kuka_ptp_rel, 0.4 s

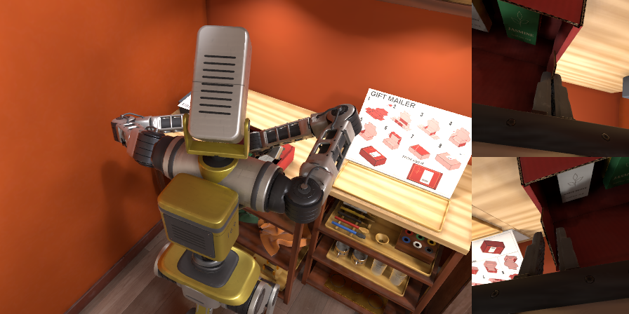R joints 99 8 -116 115 -133 89 129, 444 -16 144, 72 -12 -68, 21 98 4, 18. L joints 50 57 -65 124 -152 66 62, 496 192 134, 72 -12 -68, 13 99 -4, 2. Torso joints 401. Base. Camera -528 -335 1036, 66 33 -67, 44 -90 -2

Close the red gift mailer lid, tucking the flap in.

R: PTP_REL {A1 3.07, A2 7.80, A3 -1.28, A4 11.19, A5 -1.19, A6 1.02, A7 2.91}
R: GRIP(39.7)
L: PTP_REL {A1 0.09, A2 0.03, A3 0.05, A4 0.06, A5 0.13, A6 0.08, A7 -0.04}
L: GRIP(0.3)
